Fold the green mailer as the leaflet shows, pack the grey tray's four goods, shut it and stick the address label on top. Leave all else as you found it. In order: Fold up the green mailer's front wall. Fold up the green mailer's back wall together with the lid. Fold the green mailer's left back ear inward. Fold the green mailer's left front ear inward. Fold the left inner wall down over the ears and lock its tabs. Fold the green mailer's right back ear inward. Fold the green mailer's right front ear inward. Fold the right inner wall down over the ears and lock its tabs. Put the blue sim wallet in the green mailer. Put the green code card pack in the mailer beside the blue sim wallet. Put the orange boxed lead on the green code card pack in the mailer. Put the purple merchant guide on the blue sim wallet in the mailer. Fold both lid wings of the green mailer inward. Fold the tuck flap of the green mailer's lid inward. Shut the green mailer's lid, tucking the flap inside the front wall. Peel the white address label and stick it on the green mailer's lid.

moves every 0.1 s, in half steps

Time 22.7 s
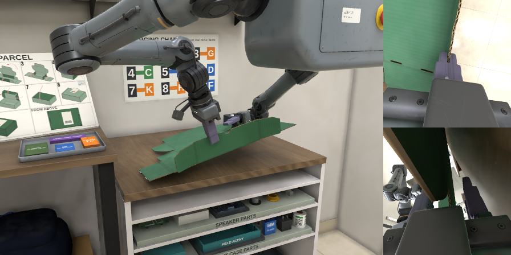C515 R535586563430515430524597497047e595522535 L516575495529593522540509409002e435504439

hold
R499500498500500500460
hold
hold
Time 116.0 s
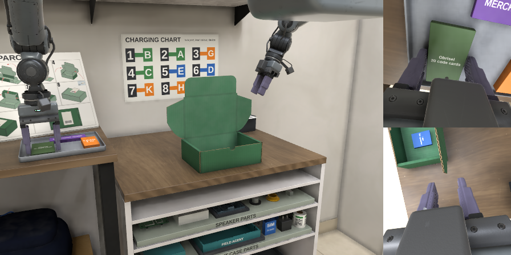C515 R564550571457588481461501592035e648452546 L396572468500600500591500541064e424464412

hold
L500500500500500500497
hold
L500500500500500500497
hold
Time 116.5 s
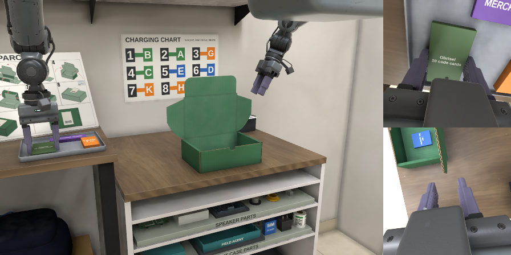C515 R564550571457588481461501592035e648452546 L396572468500600500591500541058e424464412

hold
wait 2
L514462508
L533430515
L558444530
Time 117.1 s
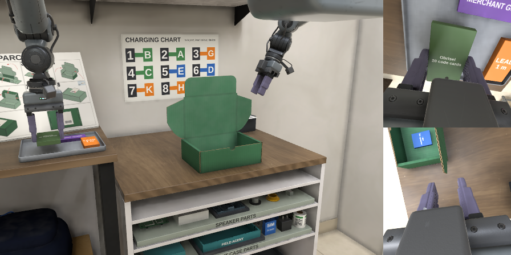C515 R564550571457588481461501592035e648452546 L401563470499600500591500541058e424461409

L584480543
L600500550
L599502548e502500534
L597500549
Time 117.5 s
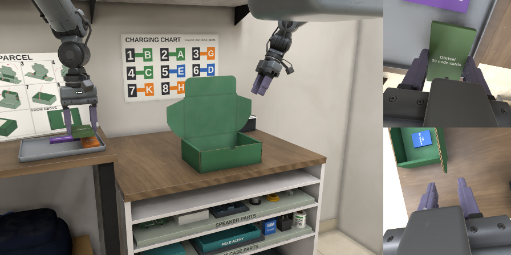C515 R564550571457588481461501592035e648453546 L422562481499600500591501541058e424461414

L597498549
L599500548499502498500
L596500547
L597500549
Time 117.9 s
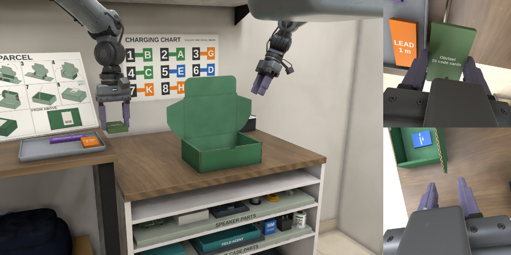C515 R564550571457588481461501592035e648453546 L444562491500600500591500541058e426464425

L597500549e520510568
L596500547e523508570
L596500547502502499500e529512571
L596504547e536514576
